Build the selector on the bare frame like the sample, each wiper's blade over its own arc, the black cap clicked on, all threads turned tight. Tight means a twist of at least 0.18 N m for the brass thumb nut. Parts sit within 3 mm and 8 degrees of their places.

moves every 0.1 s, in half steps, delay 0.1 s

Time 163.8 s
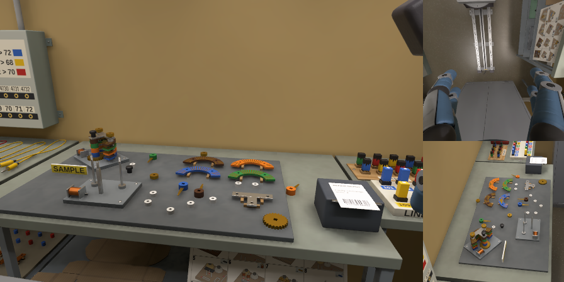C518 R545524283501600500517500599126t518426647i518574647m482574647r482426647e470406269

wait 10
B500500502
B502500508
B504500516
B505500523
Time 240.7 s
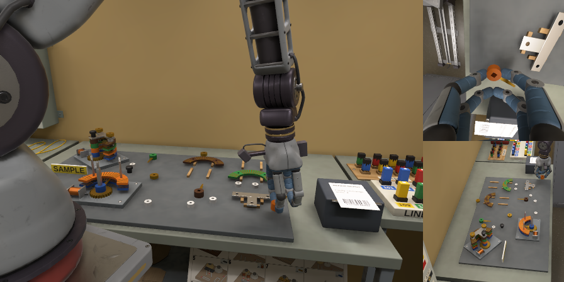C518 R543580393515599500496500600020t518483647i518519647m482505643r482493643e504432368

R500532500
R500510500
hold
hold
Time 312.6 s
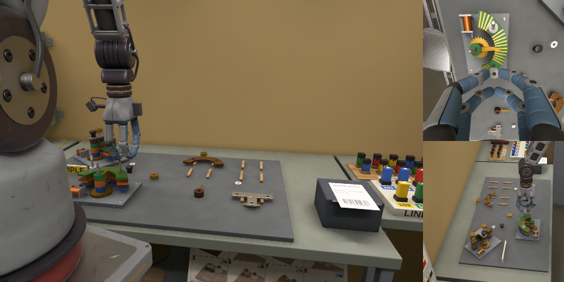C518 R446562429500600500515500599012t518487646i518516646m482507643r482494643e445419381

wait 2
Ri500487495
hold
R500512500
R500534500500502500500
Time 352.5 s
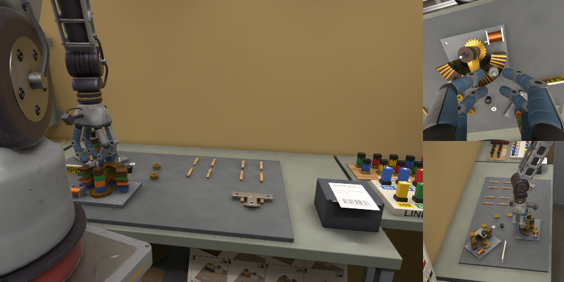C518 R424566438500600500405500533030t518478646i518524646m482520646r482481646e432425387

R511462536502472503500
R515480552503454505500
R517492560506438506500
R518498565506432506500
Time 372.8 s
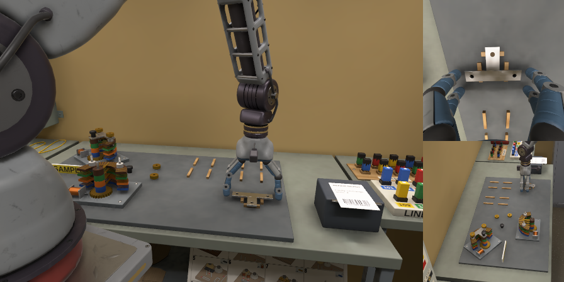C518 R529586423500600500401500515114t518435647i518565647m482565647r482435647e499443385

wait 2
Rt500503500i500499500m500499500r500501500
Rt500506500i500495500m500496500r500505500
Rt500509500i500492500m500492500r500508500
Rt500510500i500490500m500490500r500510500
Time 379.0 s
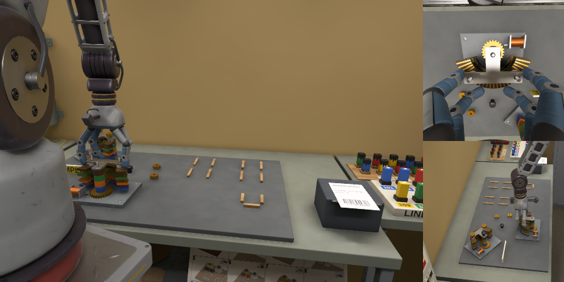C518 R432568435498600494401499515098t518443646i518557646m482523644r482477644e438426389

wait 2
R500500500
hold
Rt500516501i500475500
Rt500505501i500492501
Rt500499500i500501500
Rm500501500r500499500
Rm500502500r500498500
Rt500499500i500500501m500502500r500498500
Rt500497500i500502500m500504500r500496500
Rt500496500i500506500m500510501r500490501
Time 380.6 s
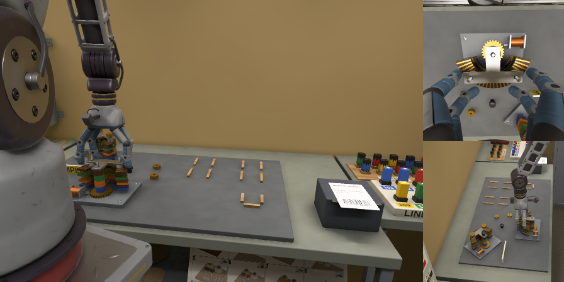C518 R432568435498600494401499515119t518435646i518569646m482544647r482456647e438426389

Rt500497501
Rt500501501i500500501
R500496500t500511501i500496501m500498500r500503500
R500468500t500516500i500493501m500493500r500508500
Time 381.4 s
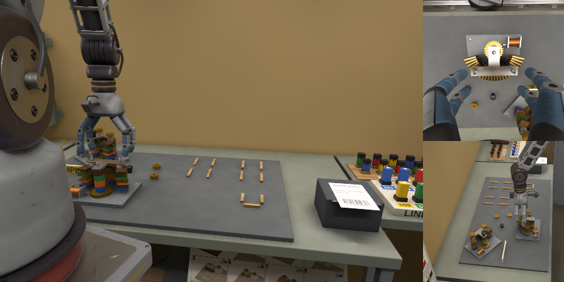C518 R435559436498600495401499515098t518447647i518561647m482551647r482451646e440421383

R566514551503500498500t500505500i500490500m500488500r500511500
R567536552504500500500t500507500i500489500m500488500r500511500
R561548544504500500500t500508500i500489500m500489500r500511500
R557564542503500498500t500508500i500489500m500489500r500512500
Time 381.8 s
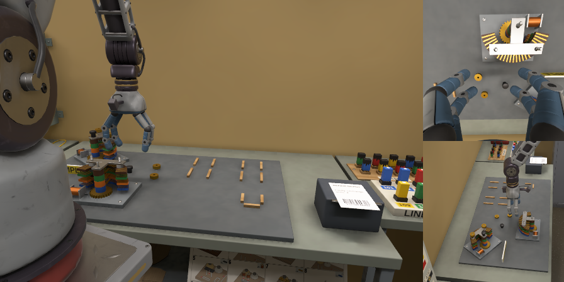C518 R447562445499600497401499515082t518452647i518550647m482538647r482462647e446426389

R551570539505500497500t500508500i500489500m500495500r500505500
R541562531t500508500i500488500m500495500r500505500
R529542519t500509500i500488500m500496500r500504500
R515522512t500510500i500488500m500496500
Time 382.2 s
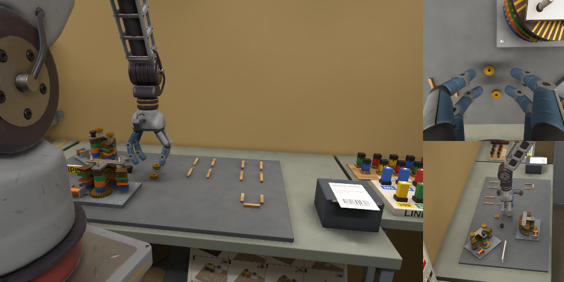C518 R458576453500600499401500515058t518463647i518537647m482529647r482472647e452437399

R505510504t500506500i500495500
Rt500506500i500496500
Rt500504499i500495499m500495499r500504499
Rt500508498i500489497m500489497r500510497
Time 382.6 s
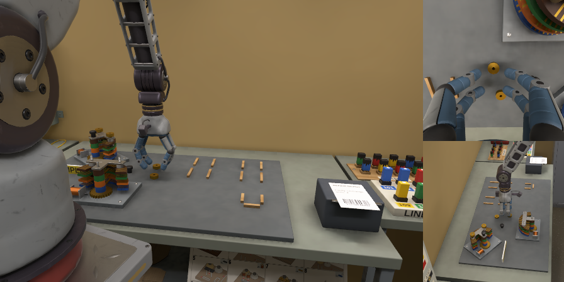C518 R460579455500600499401500515039t518472647i518527647m482525647r482475647e454440401

Rt500501500i500499500m500501500r500499500
R500504500i500503501
R500528500
R498550501
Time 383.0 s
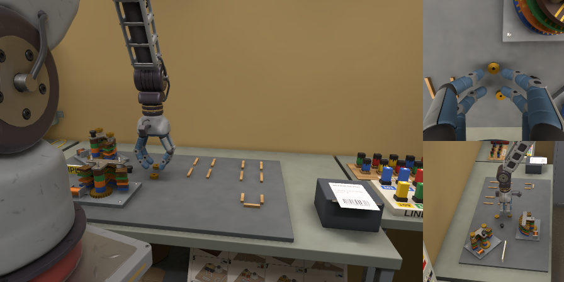C518 R460579455500600499401500515031t518476646i518523646m482522646r482477646e454440401

R498538501
R499512498
hold
Rt500502500i500498500m500499500r500501500
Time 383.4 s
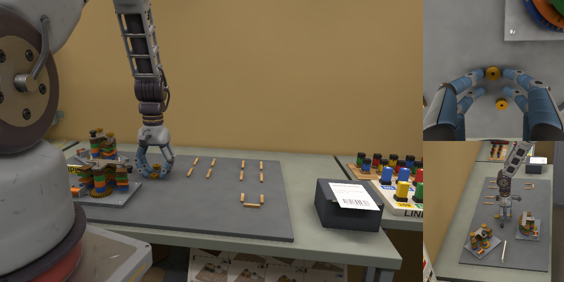C518 R460586455500600499401500515034t518475647i518525647m482525646r482475646e454444405

Rt500506500i500495500m500495500r500505500
Rt500509500i500491500m500492500r500508500
Rt500505500i500495500m500495500r500509500
Rt500503500i500495500m500495500r500504500
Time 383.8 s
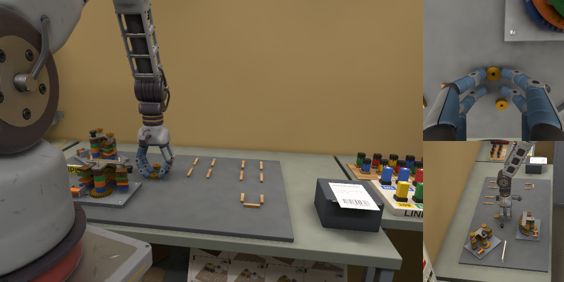C518 R460586455500600499401500515022t518482647i518520647m482519647r482482646e454444405

Ri500498499m500498500
Rt500507498i500491497m500493498r500506498
Rt500512495i500483493m500487494r500513494
Rt500515493i500478491m500483492r500517492
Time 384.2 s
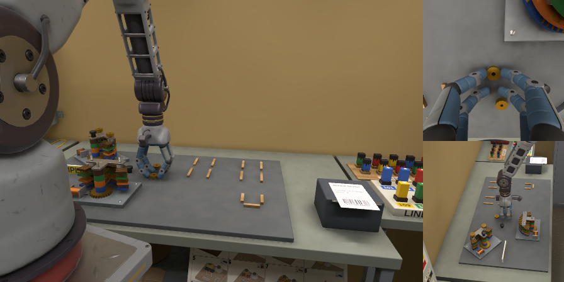C518 R460586455500600499401500515020t518483647i518519647m482511644r482489644e454444405

hold
Rt500515494i500478491m500492497r500508497
hold
hold
R500476500
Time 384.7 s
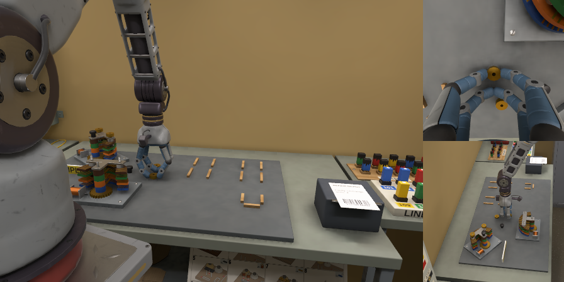C518 R460586455500600499401500515019t518484646i518518646m482506642r482494642e454444405

R497450499
R483434492503502501500
R466434484500504500500
R446432475500504500500
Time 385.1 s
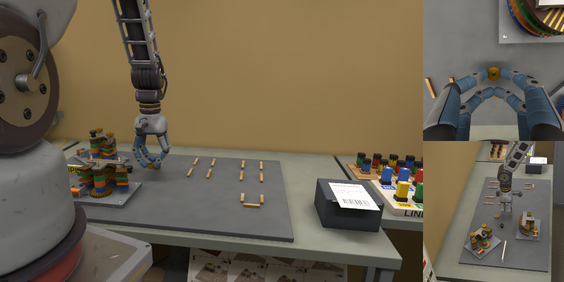C518 R456573453500600500401500516019t518484646i518518646m482506642r482494642e451435398

R433436469500504500500
R426444462500506500500
R423458461498506501500
R418472460498506501500
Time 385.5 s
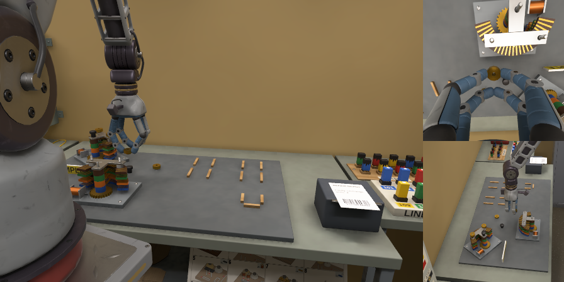C518 R443562447500600501402500519019t518484646i518518646m482506642r482494642e444426390

R415484460
R428494465500504500500
R449500476
R471502485
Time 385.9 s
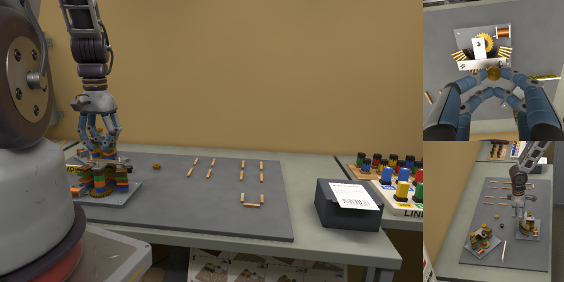C518 R426559439500600501403500523019t518484646i518519646m482506642r482494642e435421383

R487502494498500501500
hold
hold
hold
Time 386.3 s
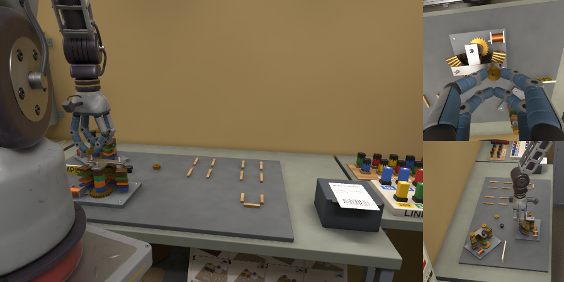C518 R423560438500600500403500523019t518484646i518519646m482506642r482494642e433421383

R500502500
R499504498
R499508498
R499510498
R500512500
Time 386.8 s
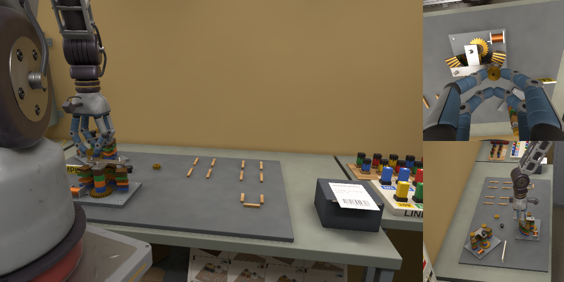C518 R423561437500600500403500523019t518484646i518519646m482506642r482494642e433422383

R500510500
R500510500
R500512500
R500510500
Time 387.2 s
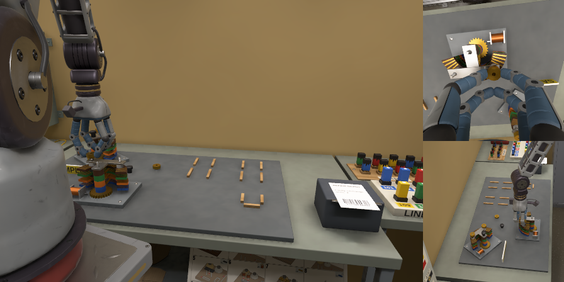C518 R423563437500600500403500523018t518484646i518519646m482506642r482494642e432423385

R500498500
hold
hold
hold
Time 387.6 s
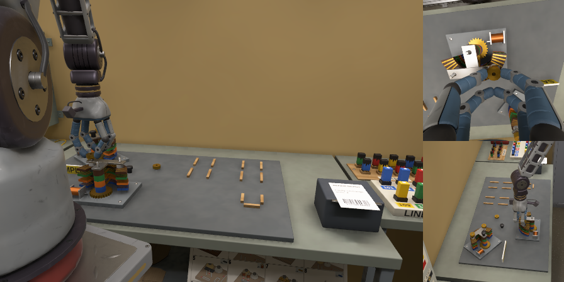C518 R423563437500600500403500523018t518484646i518518646m482506642r482494642e432423385

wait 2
R507500496500550500500
R513500491500600500500
R513502487499618498500
R511500484499618498500
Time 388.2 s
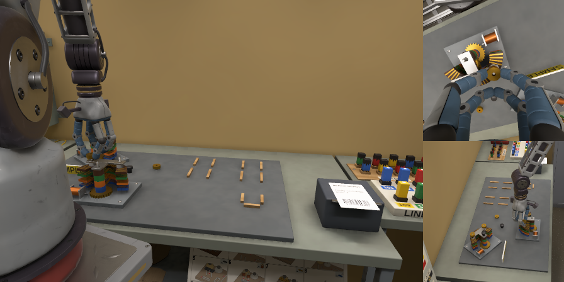C518 R425563436500600500424500565018t518484646i518518646m482506642r482494642e433423384

R507500481501618497500
R503502479502618499500
R499500479500620500500
R494500480499620498500
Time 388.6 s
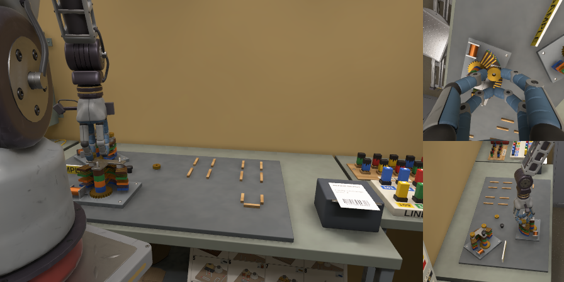C518 R426563433500600501491499600018t518484646i518519646m482506642r482494642e434421383

R489502483499618498500
R486502485500618500500
R484500489500620500500
R480500491500620500500
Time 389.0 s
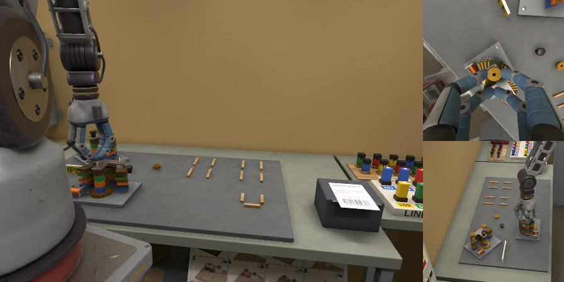C518 R424563429500600500580500561018t518485646i518519646m482506642r482494642e432420381

R481502496499618498500
R479502501499618498500t500513495
R480502506500620500500
R482502509500620500500t500510497i500482494m500494498r500506498
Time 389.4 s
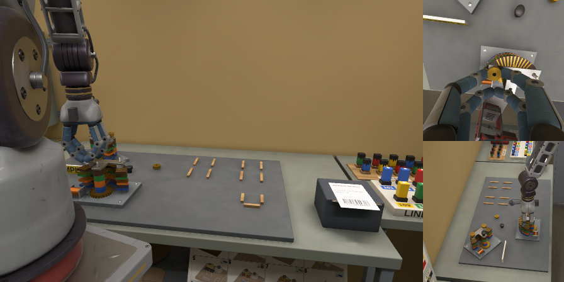C518 R421563429500600500599500487018t518485646i518519647m482506642r482494642e431420381

R484502512500618500500t500503499i500494498m500498499r500502499
R487502513500610500500t500500499i500501500m500501500r500499500
R492502510500570500500
R498502504500526500500t500499500m500501500r500499500
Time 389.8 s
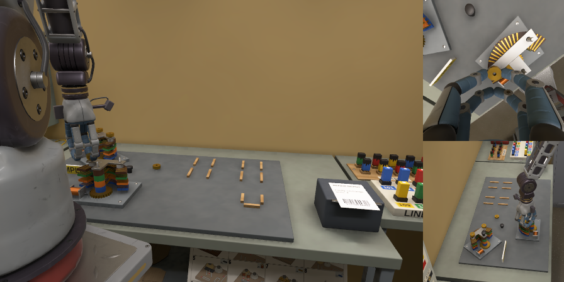C518 R417564431500600500548500412021t518484646i518521647m482507643r482493643e429422382

Rt500499500i500500499
Rt500497500i500502500m500503500r500497500
Rt500493500i500506500m500509501r500490501
Rt500495500i500505500m500512503r500488503
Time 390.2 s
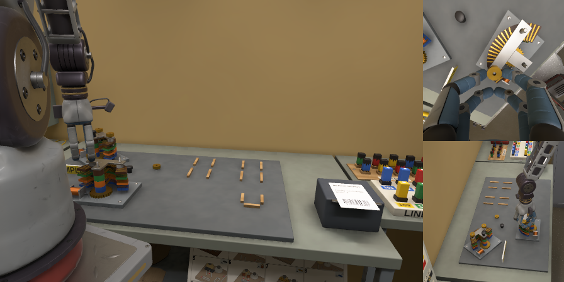C518 R417564431500600500544500410025t518481646i518523647m482510643r482491643e429422382

R503500498i500502500m500511503r500489503
R507500496500488500500i500499500m500507502r500493502
R509500492500446500500i500497500m500504501r500496501
R511500488500402500500r500497501
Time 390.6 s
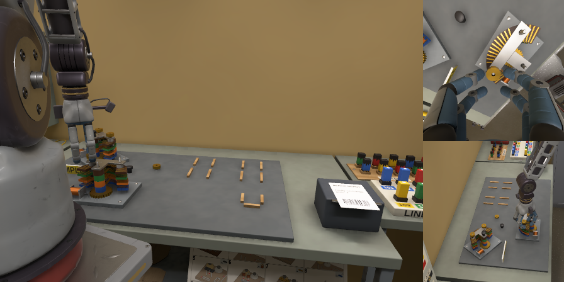C518 R418564431500600500547500412033t518477646i518526647m482521646r482480646e429421382

R514500489500384500500
R516500492500382500500
R517500496500380500500
R518498498498380501500
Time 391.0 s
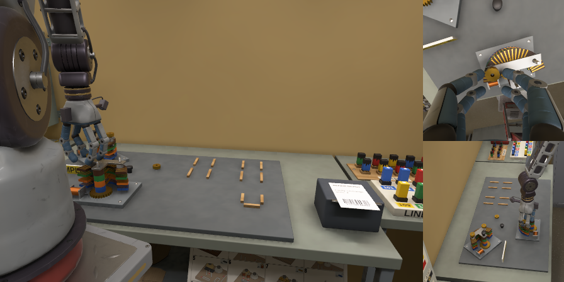C518 R421564429500600500596500472030t518477646i518523647m482523646r482477646e431420381

R518500503498380501500
R517500508501380502500
R513500513501380502500
R511500514498382501500
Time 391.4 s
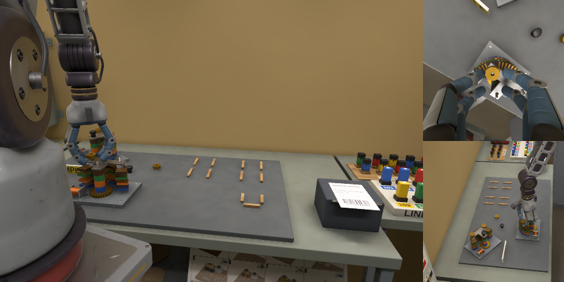C518 R425564429500600500582500558030t518477646i518523647m482523646r482477647e433420382

R508500516498382501500
R504500517501380502500
R499500517501380502500
R496500517500380500500
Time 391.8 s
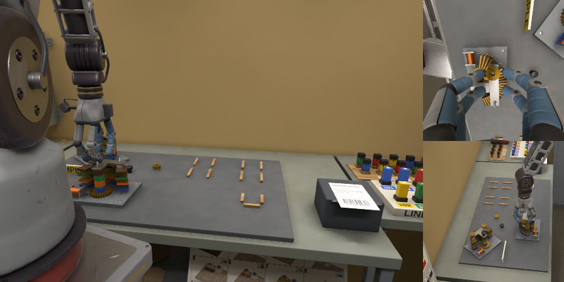C518 R426564433500600500506500600030t518477646i518523647m482523646r482477647e434421383

R492500517500380500500
R488500515500380500500
R486500511500382500500
R484500508501382502500
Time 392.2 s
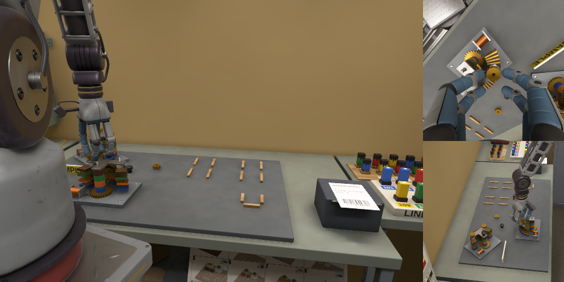C518 R425564436500600500426500567030t518477646i518523647m482523646r482477647e433423385

R483502504499380503500
R483500499498380501500
R483500496500380500500
R484500494501380502500
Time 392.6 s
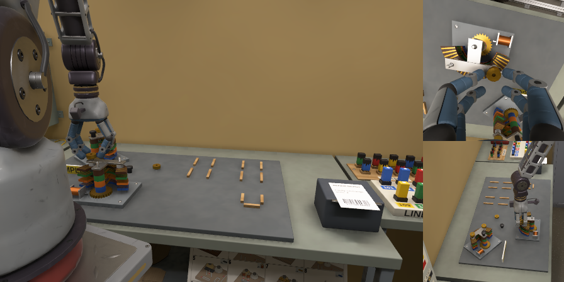C518 R421564437500600500401500484030t518477646i518523647m482523646r482477647e431423385

R486500490500382500500
R489500486500382500500t501501500i500498500m500499500r500502500
R491500482500380500500t501504500i500495500m500496500r500505500
R495500484499392503500i500495500
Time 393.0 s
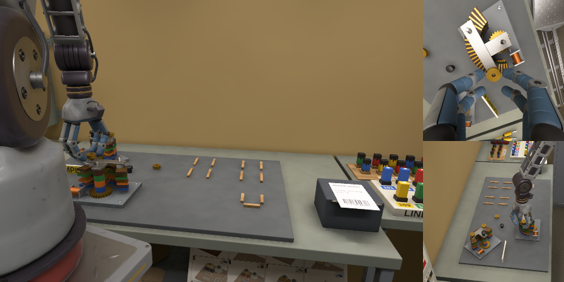C518 R418564435500600500451500413030t518477646i518523647m482523646r482477647e429423384

R497500492499436503500t500504500i500495500m500496500r500505500
R501500497500478500500t500499500i500496500m500496500r500504500
Rt500501500i500496499m500498500r500503499
Rt500505499i500491497m500494498r500507498
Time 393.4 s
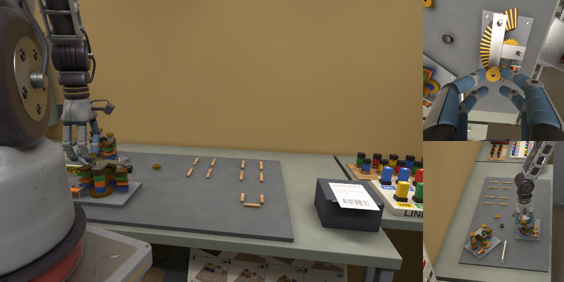C518 R418564433500600500500500400023t519480646i518519647m482518646r482483647e429422383

R501500502500512500500t500510497i500487495m500490496r500511496
R503500508500554500500i500487495r500509496
R505500516500598500500t500510497i500485495m500492498r500508497
R508500516499616498500r500504499
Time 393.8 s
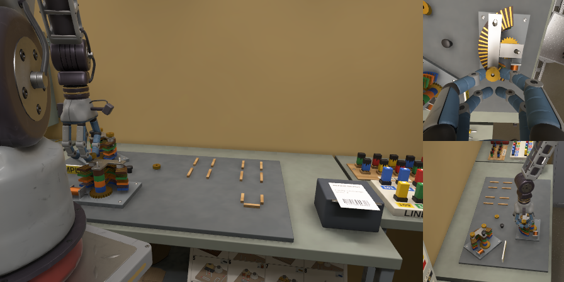C518 R418564434500600500483500401020t519482646i518517646m482509643r482493643e429422383

R510500515499618498500m500497499
R515500512502620499500
R517500508502620499500
R518500505499620498500
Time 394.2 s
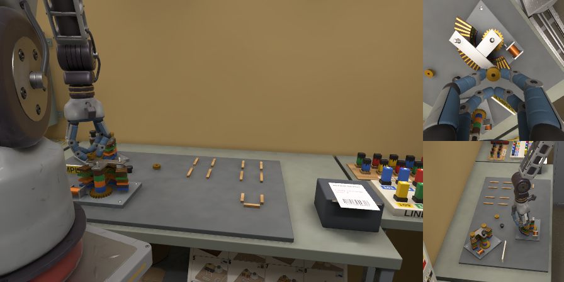C518 R420564437500600500413500451019t519483646i518518647m482507643r482494643e430423385

R519500500499620498500t500507498i500486495m500499500r500501500
R518500495500618500500
R517500494500618500500
R515500490499620498500t500506498i500488496m500500499r500499500
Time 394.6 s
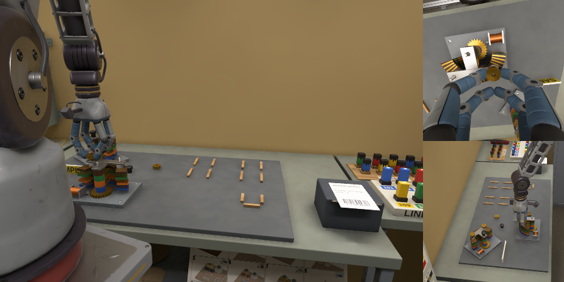C518 R424564437499600500412499547019t519483647i518518647m482508643r482494643e433423385

R513500487501620497500t500505498i500489496m500501500
R511500484501620497500i500490497m500502501r500498501
R505500482500620500500
R501500480500618500500t500507498i500488496m500499500r500501500
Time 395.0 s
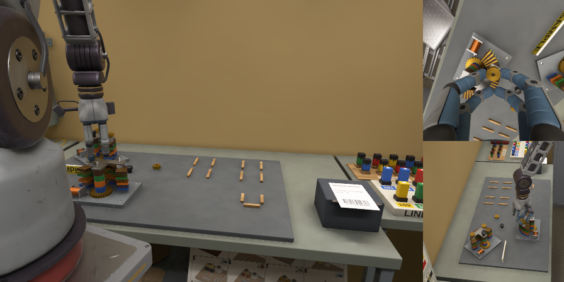C518 R426564434500600500482500598020t519482647i518518647m482509644r482492644e434422384

R497500481499618498500t500507497m500498499r500502499
R494500483499620498500
R490500485502620499500m500500499r500500499
R487500487502620499500m500499500r500501500
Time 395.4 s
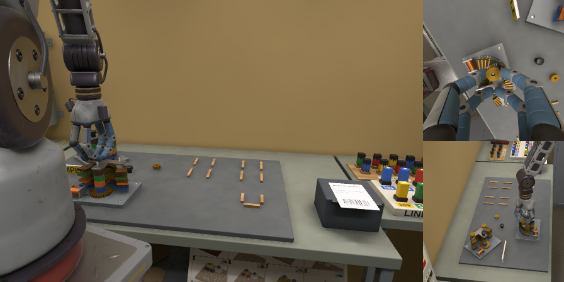C518 R425564430500600500566500575019t519482646i518517647m482508643r482493643e433421382

R485500491500620500500t500510497i499486495m500497499r500503499
R482500495499620498500
R483500499499620498500i499486495
R483500504500620500500i499487495
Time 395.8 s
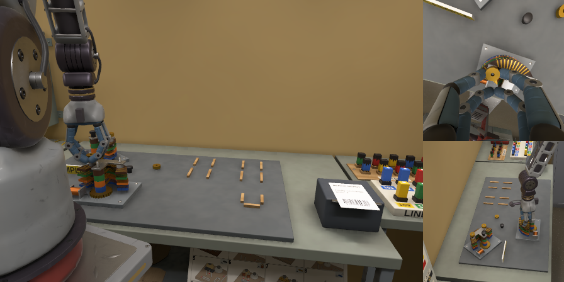C518 R422564429500600500600500496019t518482647i518517647m482507643r482494643e431420381

R483500506500620500500t500507498i500491497m500499499r500501499
R485500510500620500500t500502499i500498499m500499500r500501500
R489500512501608497500t500500499i500501500m500501500r500499500
R494500509499564498500t500499500
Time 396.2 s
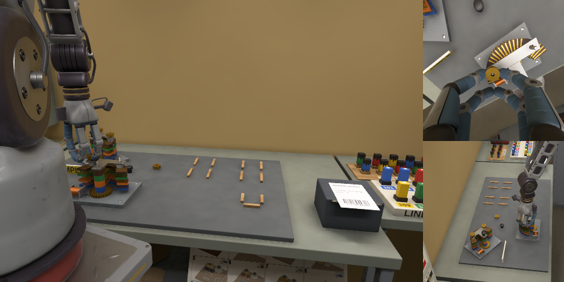C518 R419564430500600500568500426020t518481647i518517647m482508643r482494643e430421382

R499500503500522500500i500501500m500501500r500499500
Rt500499500m500502500r500498500
R500500500t500497500i500503500m500504500r500496500
Rt500494500i500505500m500510502r500490502
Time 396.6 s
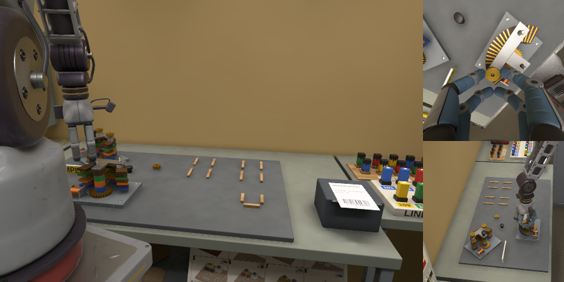C518 R418564431500600500544500410023t518479647i518519647m482509643r482492643e429421382

R502500496500478500500t500496500m500511503r500488503
R506500491500430500500t500499499m500509502r500489502
R511500488500394500500t500502499m500506501r500493501
R515500490499382503500t500502500
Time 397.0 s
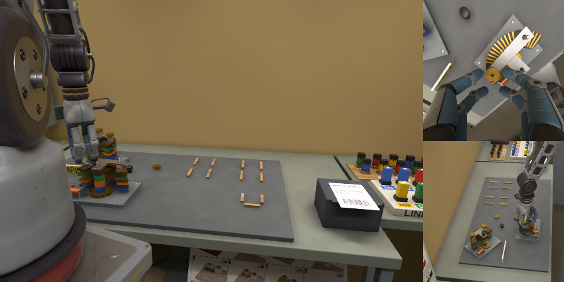C518 R419564430500600500572500430032t518475646i518523647m482520646r482480646e430421382

R517500494499382503500m500502501
R517500496500380500500
R517500501500380500500
R518500505500380500500
